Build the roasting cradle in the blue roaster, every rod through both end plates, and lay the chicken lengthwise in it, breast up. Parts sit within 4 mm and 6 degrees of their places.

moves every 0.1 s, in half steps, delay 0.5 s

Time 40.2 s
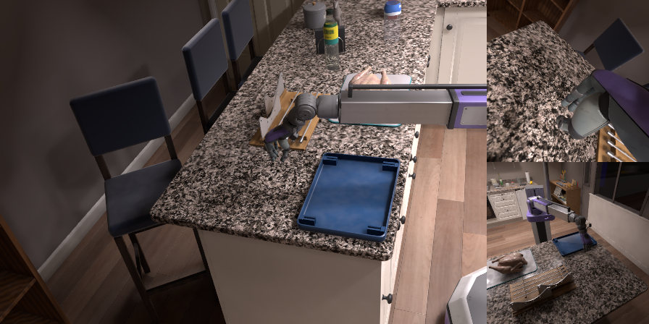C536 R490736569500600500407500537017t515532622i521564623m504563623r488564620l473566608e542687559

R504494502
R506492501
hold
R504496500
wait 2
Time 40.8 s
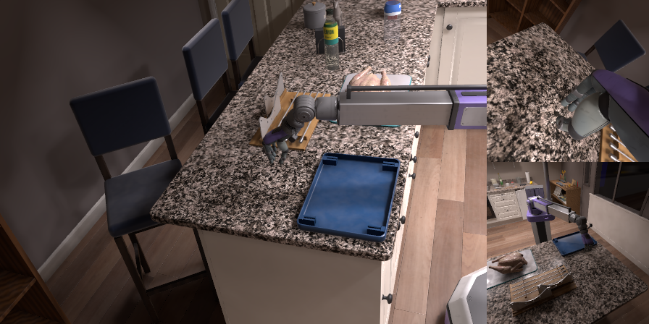C536 R489736569500600500407500537017t515531622i521564623m504563623r488564620l473566608e542688559

B501498500
B505493500
B512485500
B520477500
B526468501
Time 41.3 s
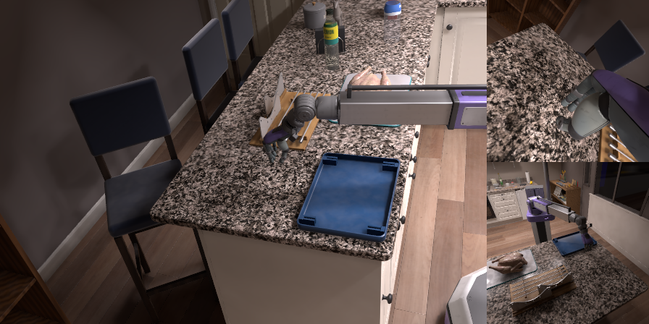C536 R490736569500600500407500537017t515531622i521564623m504563623r488564620l473566608e542687559

B532461501
B536455501
B541450500
B544446500
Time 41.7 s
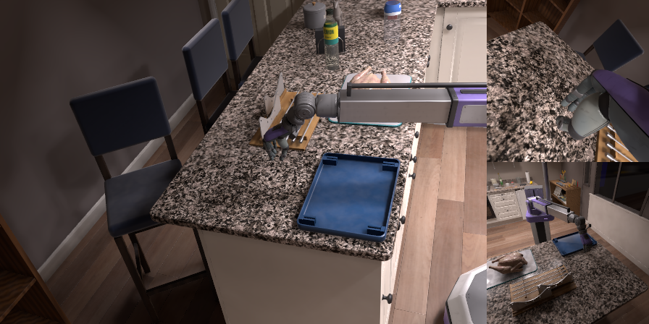C536 R490736574500600500407500537017t515531622i521564623m504563623r488564620l473566608e543687563

B545444501
B545444501
B545445501
B544447500
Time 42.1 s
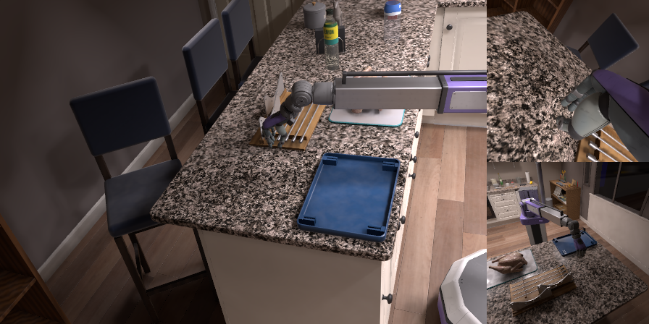C536 R490736595500600500407500537017t515531622i521564623m504563623r488564620l473566608e542687582

B540451501
B536455501
B531461501
B526468500
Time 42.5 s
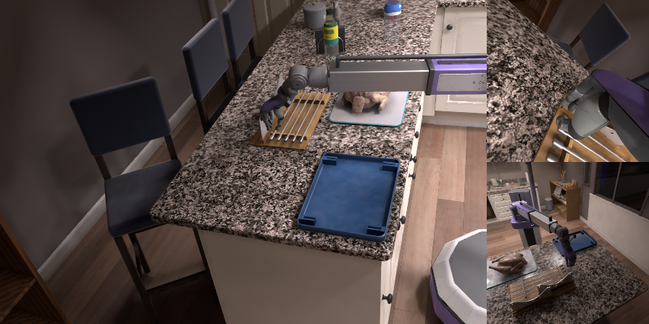C536 R489736623500600500407500536017t515531622i521564623m504563623r488564620l473566608e542687610

B519477500
B512485500
hold
hold
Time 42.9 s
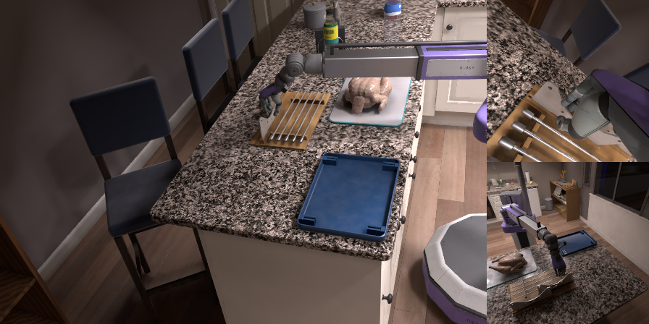C536 R489736651500600500407500536017t515531622i521564623m504563623r488564620l473566608e541687641

hold
hold
hold
hold
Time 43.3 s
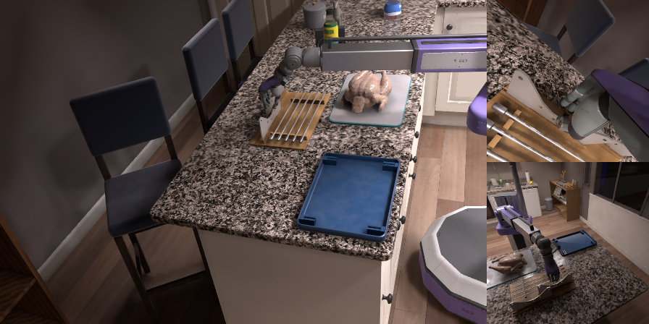C536 R489736660500600500407500536017t515531622i521564623m504563623r488564620l473566608e541687650

hold
R501508503
R499522506
R496538512
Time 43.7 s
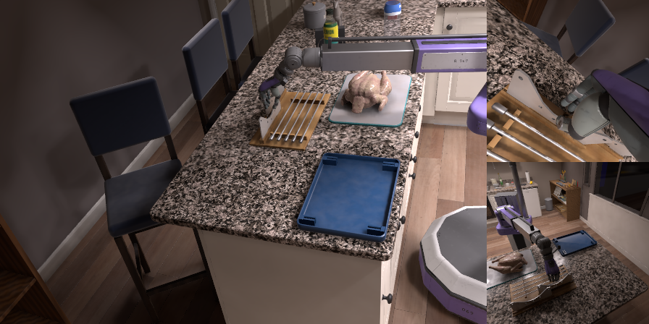C536 R489736659500600500407500536017t515531622i521564623m504563623r488564620l473566608e541687650

R495546513500502500500
R497548510
R500542504
R504536502
R504530502
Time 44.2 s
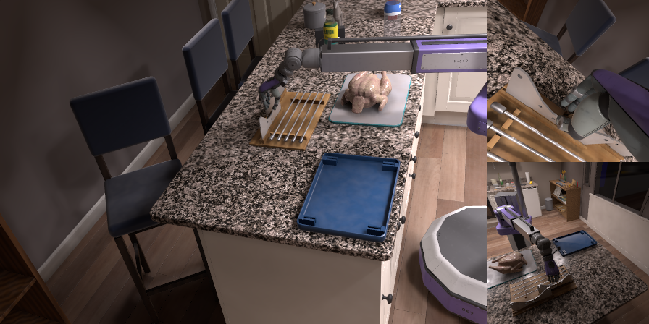C536 R488738660500600500407500536017t515531622i521564623m504563623r488564620l473566608e541689650

R504518502
hold
hold
Rt500503500i500498500m500499500r500497500l500499500
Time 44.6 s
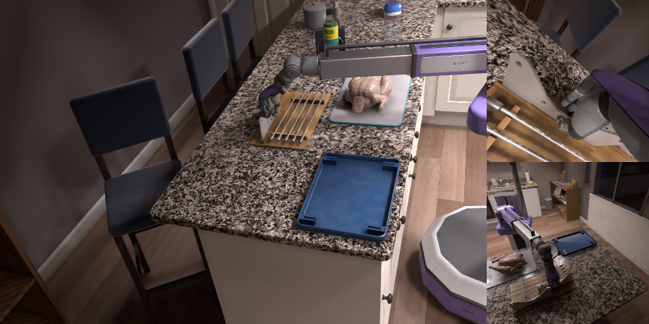C536 R487747662500600500407500537017t515531622i521564623m504563623r488564620l473566608e539697652

Rt500506500i500495499m500495500r500494500l500495500
R503496499i500495499r500494500
Rt500505500i500496499m500495500r500494500l500495500
Rt500505500i500499500m500495500r500494500l500495500
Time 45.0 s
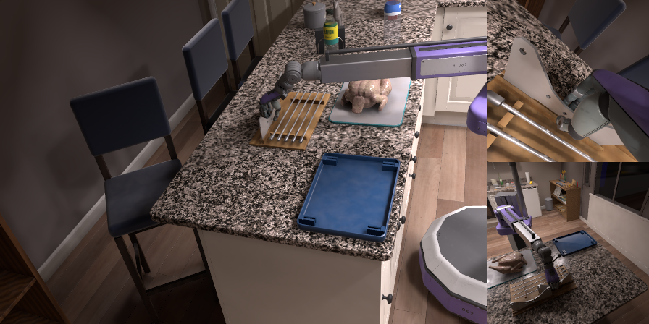C536 R487752662500600500407500537017t515531622i521564623m504563623r488564620l473566608e540701652

Rt500505500m500495500r500494500l500495499
Rt500503500m500495500r500497499l500494499
Rt500500499i500498499m500500499r500499499
Ri500496499m500501499l500499500
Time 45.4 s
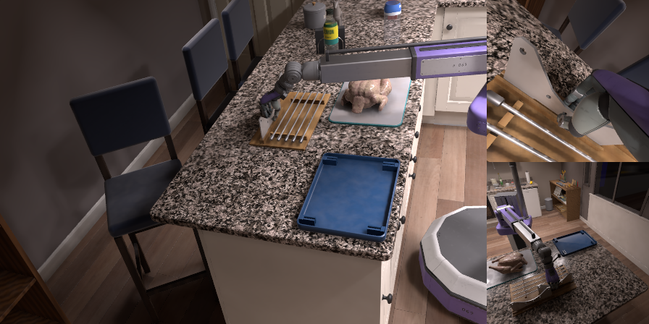C536 R487752662500600500407500537008t515536622i521560622m504559623r488559620l472562608e540701652

Ri500498500
Ri500503501l500499500
Ri500502500
Ri500497499
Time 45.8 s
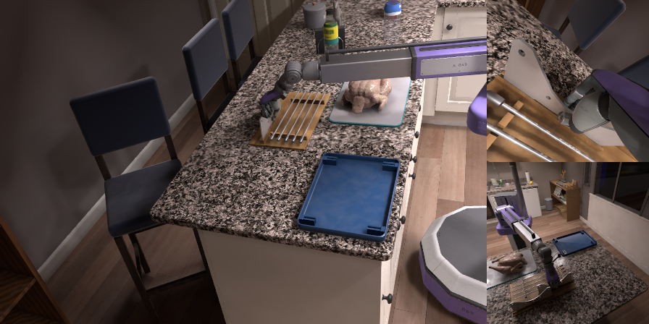C536 R487752662500600500407500537003t515539623i521559622m504555624r487554620l472556607e540701652

Ri500498500
Ri500503501
Ri500503501
Ri500499500
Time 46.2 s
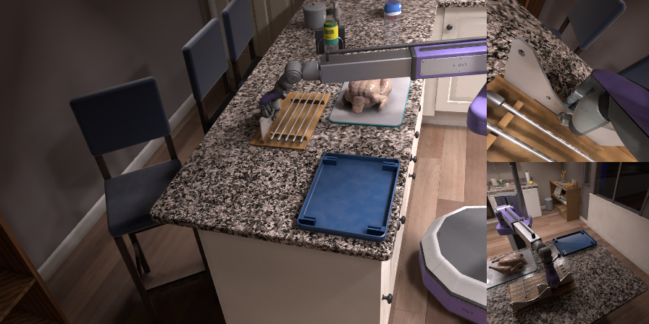C536 R487752662500600500407500537003t515538622i521557622m504556623r487555620l472554607e540701652

Ri500496499
Ri500496499
Ri500496499
Rt500502499i500501500
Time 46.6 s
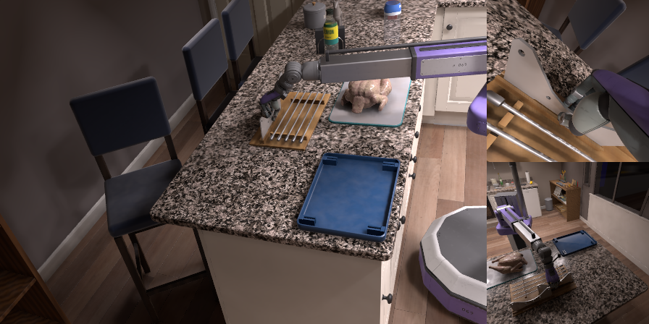C536 R487752662500600500407500537004t515538622i521559622m504556623r487555620l472554607e540701652

Rt501508497i500498499m500499499r500498499
Rt501513495i500495499m500497499l501499500
Rt502516494i500493498m500496499r501497499
Rt502514494l501498500
Rt502514494
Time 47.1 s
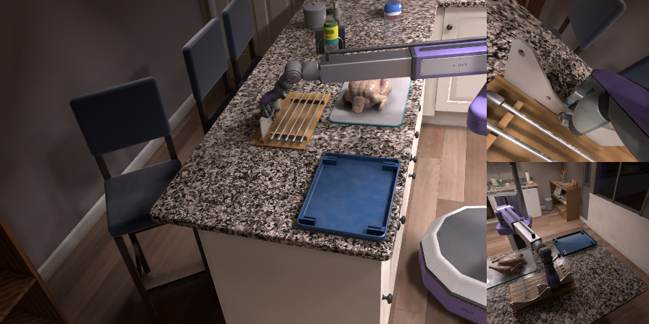C536 R487752662500600500407500537003t515538622i521555621m504556623r487555620l472554607e540701652

Rl500499500
Ri499494498
Rl500499500
hold
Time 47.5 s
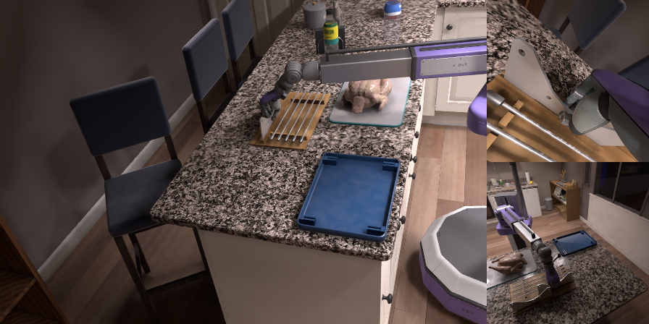C536 R487752662500600500407500537000t515540622i521555621m504555622r487555620l472554607e540701652

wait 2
R502478501
R502458501
R502436501
R505428496
R510428476500494500500t502512495
R518438451502486501500t501509497
R528460420502476501500t501511496
R534482398502470501500t501513495i499492497
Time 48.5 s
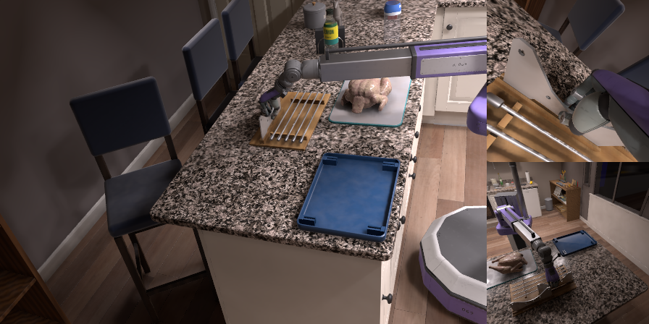C536 R487749662500600500407500537000t515540622i521554621m504555623r488554620l472553607e540698652

R537496389502466501500i499491497m501497498
R538498387501466503500t501514494l500499500
R538498387501466503500
R538498387502466501500i500490497
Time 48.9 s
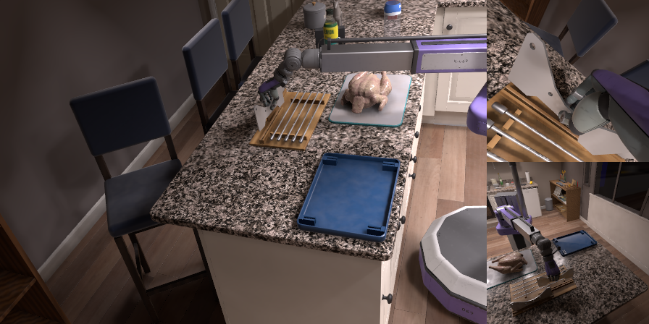C536 R488736658500600500406500533000t515541621i521556621m504554622r488553619l472552607e541687649

R536498386502466501500
R536498386500466500500
R537498389500466500500
R537498389502466501500
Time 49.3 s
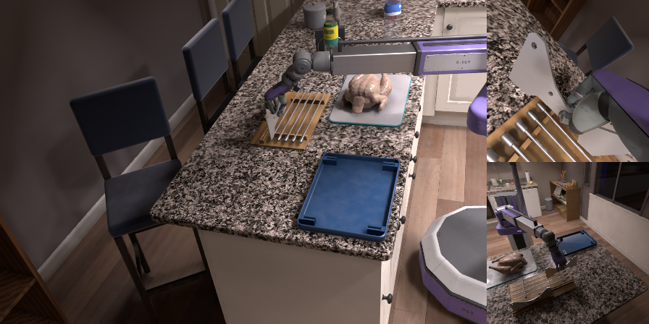C536 R495734637499600502401499512000t515541621i520556621m504554622r488553619l472552607e549686635

R537498389502466501500
R536498386502466501500
R536498386500466500500
R538498387500466500500
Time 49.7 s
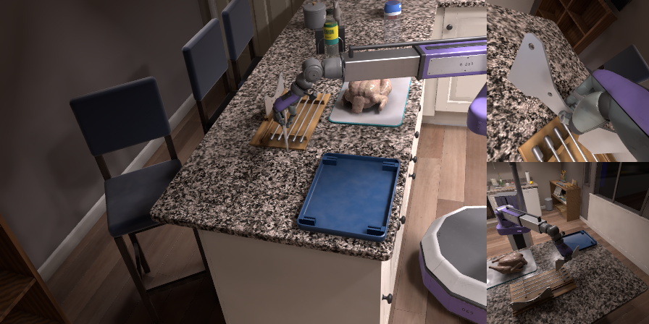C536 R503735612497600503401498487000t515541622i521555621m505554622r488553619l472552607e557687618

R537498389502466501500
R537498389502466501500
R536498386502466501500
R537498389500466500500
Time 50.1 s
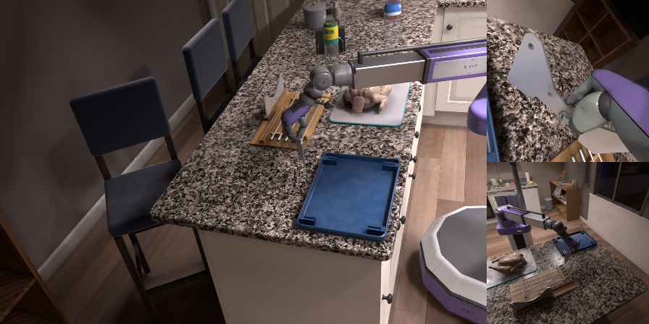C536 R509735593496600504406498467000t515541622i521555621m505554622r488553619l472552607e561687607

R537498389500468500500
R537498389500466500500
R536498386502466501500
R535498388502466501500
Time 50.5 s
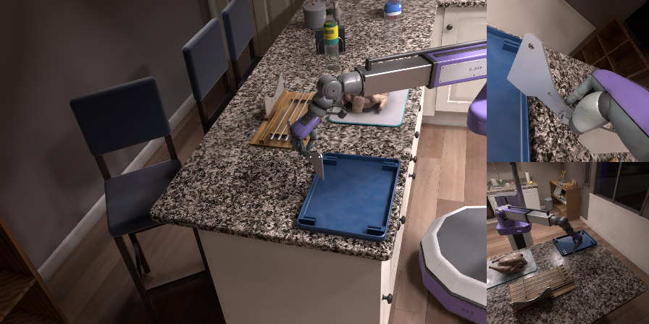C536 R516735568494600505417498444000t515541622i521555621m505554622r488553619l472552607e565687589

R535498388502466501500
R536498390502466501500
R534498394500468500500
R533498400500470500500
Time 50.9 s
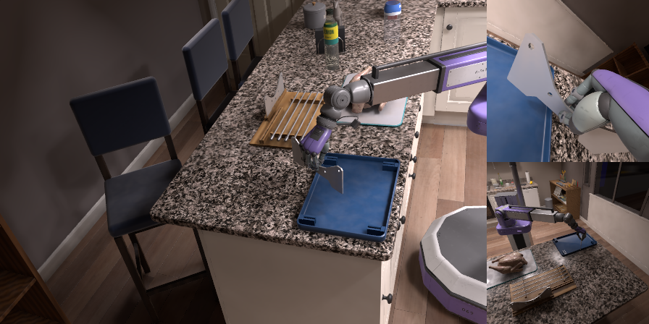C536 R523736549493600504429498429000t515541622i521555621m505554622r488553619l472552607e567687578

R525496421500476500500
R520496443500482500500
R510496472
hold
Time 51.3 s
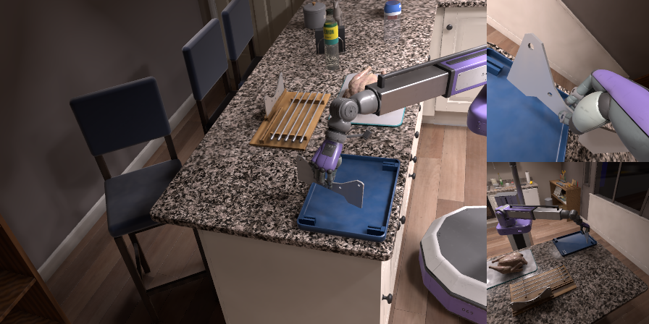C536 R530736524491600505450500413000t515541622i521555621m505554622r488553619l472552607e568687557

hold
hold
hold
hold
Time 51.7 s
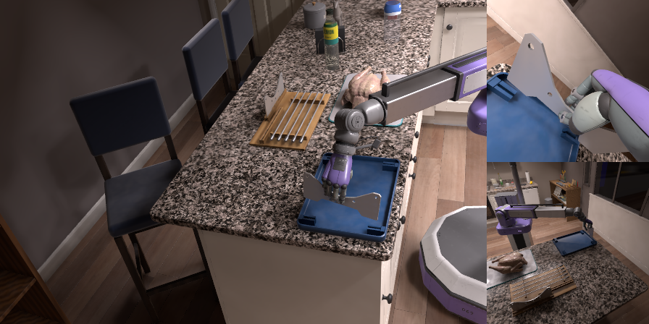C536 R535736510491599504464500407000t515541622i521555621m505554622r488553619l472552607e568687548

R499498502
hold
hold
Rt502513494m499498499r500498499
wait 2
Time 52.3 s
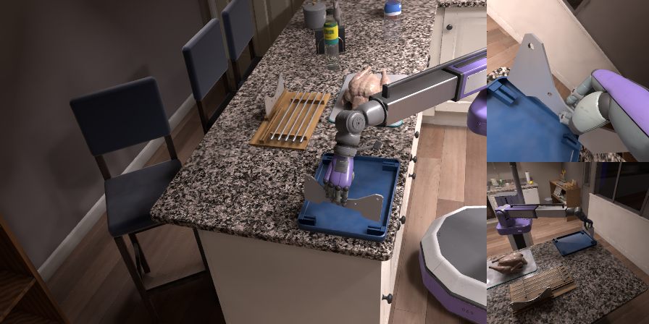C536 R535736509491600504464500407000t515541622i521555621m505554622r488553619l472552607e568687548

R503504504499496502500
R503510504496490503500
R503518504495486504500
R503520504494486503500
R503522504495486502500
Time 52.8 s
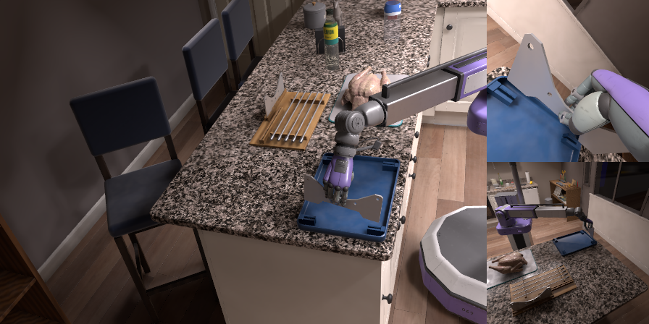C536 R535736509491600504464500407000t515541622i521555621m504554622r488552619l472552607e568687548

R502518505495488502500
R501508503
hold
hold
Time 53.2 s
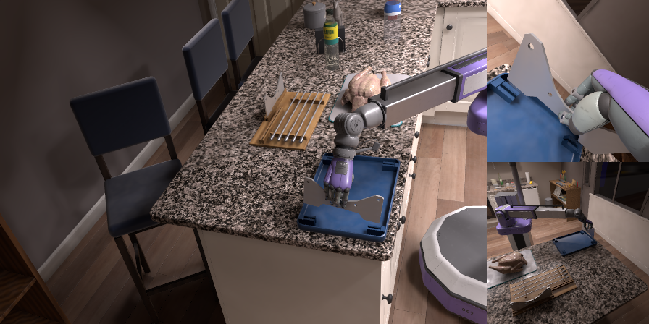C536 R535739509489599501470497405000t515541622i521555621m504554622r488552619l472552607e568690549

hold
R502510501503498499500
R502522501
R502532501
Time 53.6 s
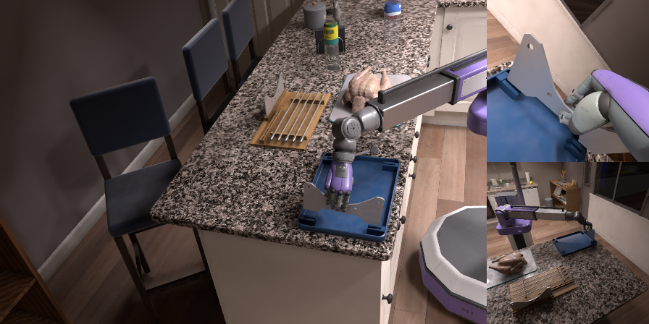C536 R535742510488599497476494403000t515540622i521555621m504554622r488552619l472552607e566694551

R502532501499500497500
R502528501498500495500
R501522503497500492500
R499518502496500491500
R499516502496500491500
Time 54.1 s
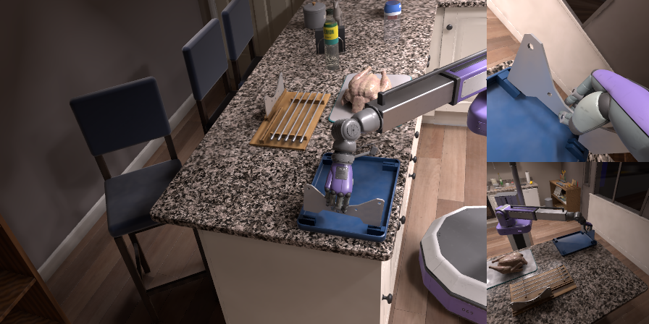C536 R535744509488599498477496403000t515541622i521555621m504554622r488552619l472552607e566696551

R499518502497500492500
R498522504497500492500
Rt502514495i499493498m501497499r500499500
R499520502
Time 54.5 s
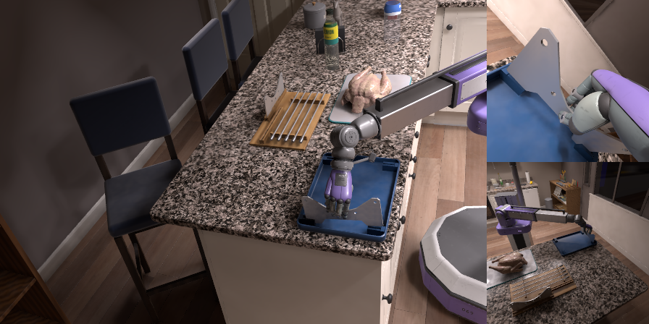C536 R535750509492600497477495403000t515541621i521554621m504554622r488552619l472552607e564701551

R500514500501500498500
hold
hold
R499496502
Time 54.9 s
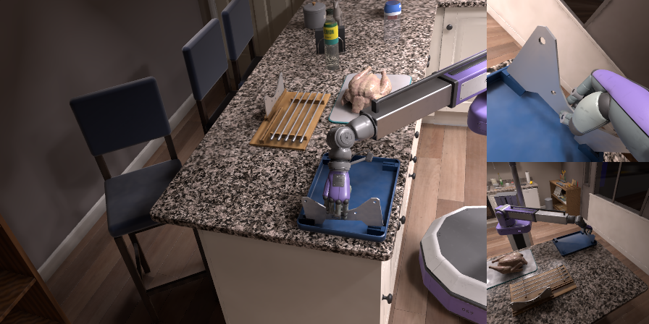C536 R535751510497600495477494403000t515542620i521555621m503554622r488552619l472552607e562702552

R497490501499502502500
R495490502499504502500
R495490502498506504500
R495496502500504504500
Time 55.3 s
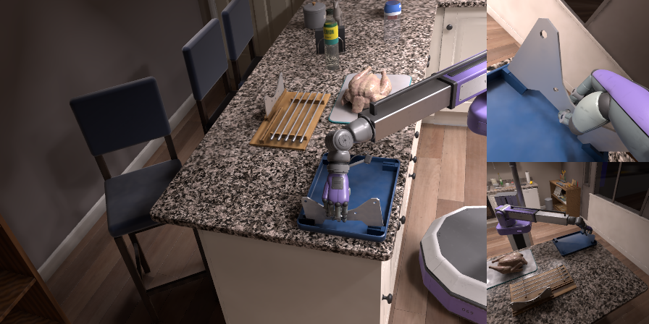C536 R535753509498600495477495403000t516541621i520555621m504554622r488553619l472552607e561703552

R496502503501502507500
R501508503503500508500
R502510501504500509500t500516493m500497499
R504512500504500509500
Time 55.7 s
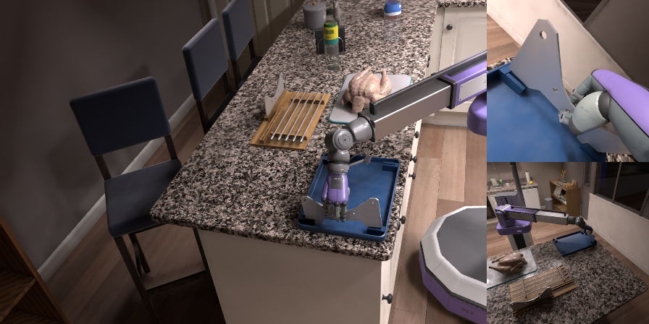C536 R534752509497600495475494403000t516541622i520555621m504554622r488553619l472552607e561703552

R503512499504500509500
R504512500503500508500
R504510500503500508500
hold
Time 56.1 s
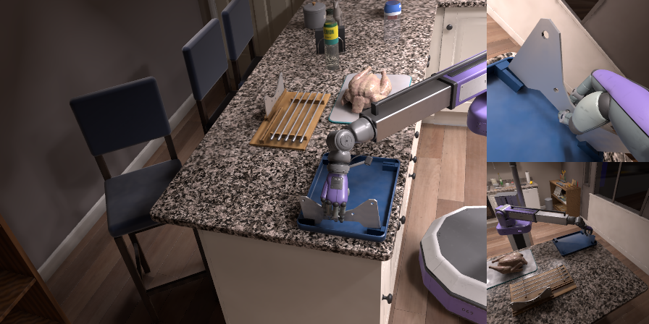C536 R533753510493600496474494404000t516541622i520555621m504554622r488553619l472552607e562703552

hold
hold
R502500501t500512495i500495498m500498499
Rt500504499i500498500m500499500r500499500
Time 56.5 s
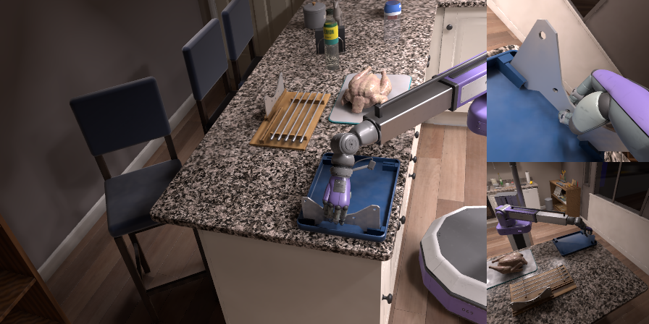C536 R533756510488599498474495403000t516541622i520555621m504554622r488553619l472552607e565705551

Rt500499500i500501500m500501500r500501500
Rl500501500
Ri500501500r500501500l500502500
Rt500500499i500501500m500501500r500502500
Rt500497500i500503501m500503500r500503500l500503501
Rt500492500i500507501m500507500r500507500l500508501
Rt500490500i500509501m500510500r500510500l500513501
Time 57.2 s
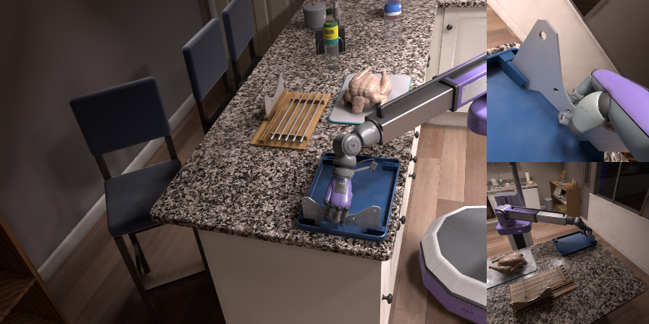C536 R533757509486599499474495403002t515539622i520557621m504555623r488554619l472552607e566706550

hold
Rt500496500r500506500l501506500
Ri501501500l500505500
Rm500501500r500502500l500504500
